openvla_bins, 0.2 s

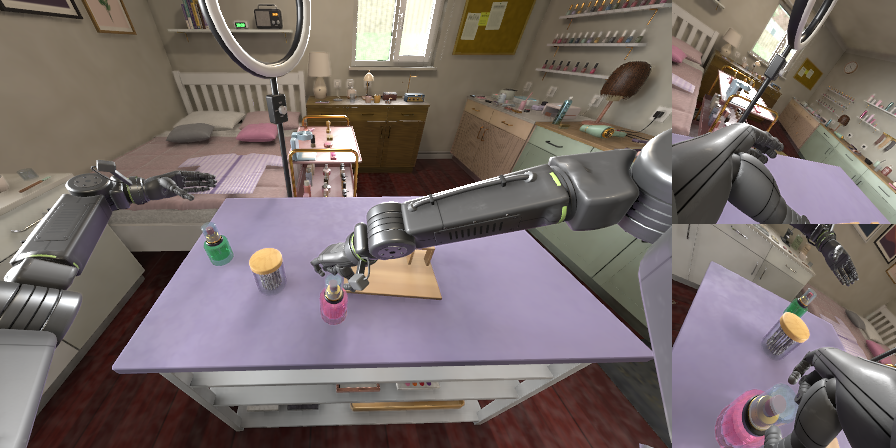R -5 126 481, 1 80 60, -83 -33 45, 32, tips 12 9 91, 13 69 91, 5 37 59, -9 34 53, -18 33 47. L -340 -93 566, 97 23 7, -9 62 -78, 81, tips 13 10 103, 17 -88 104, 3 -88 105, -11 -89 102, -23 -85 87. Base. Camera 520, 0 -78 -62

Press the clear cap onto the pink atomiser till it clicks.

128 128 128 128 128 128 101 128 128 128 128 128 128 128 128 128 128 128 129 128 128 129 128 128 128 128 128 128 255 128 128 128 128 128 128 128 128 128 128 128 128 128 128 128 128 128 128
